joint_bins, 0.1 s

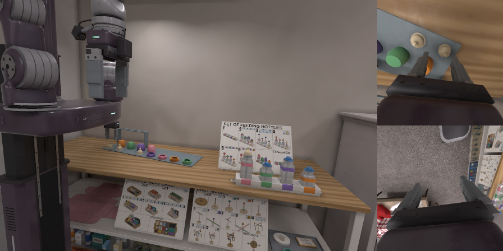R joints 12 -10 22 114 0 54 -12, 332 -247 439, 0 0 -100, 0 100 0, 94. L joints 119 75 13 53 0 38 -30, -188 633 85, 0 0 -100, -100 1 0, 56. Torso joints 865. Base. Camera 592 -681 455, -17 97 -17, 98 18 5

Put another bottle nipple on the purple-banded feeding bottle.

128 129 128 128 128 128 128 255 128 128 128 129 128 128 128 152 128 128 128 128
